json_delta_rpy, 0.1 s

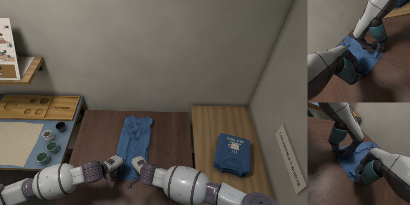R 612 14 23, 2 0 -100, 78 63 1, 4, tips 22 44 153, 30 67 155, 6 70 154. L 583 128 22, 1 0 -100, -98 20 -1, 7, tips 21 -42 153, 30 -69 155, 6 -71 154. Base. Camera 123 -239 1218, 62 21 -75, 29 -96 -2

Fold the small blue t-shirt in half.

{"right": {"position": {"x": 0.0, "y": 0.0, "z": -1.2}, "grip": 0.00, "thumb": {"thumb_x": 0.9, "thumb_y": 1.1, "thumb_z": 0.1}, "index": {"index_x": 0.0, "index_y": -1.0, "index_z": -0.1}, "middle": {"middle_x": 0.0, "middle_y": -1.1, "middle_z": 0.0}}, "left": {"position": {"x": 0.0, "y": 0.0, "z": -0.4}, "grip": 0.00, "thumb": {"thumb_x": -0.4, "thumb_y": -1.1, "thumb_z": 0.1}, "index": {"index_x": 0.1, "index_y": 1.1, "index_z": 0.5}, "middle": {"middle_x": 0.0, "middle_y": 1.1, "middle_z": 0.0}}}
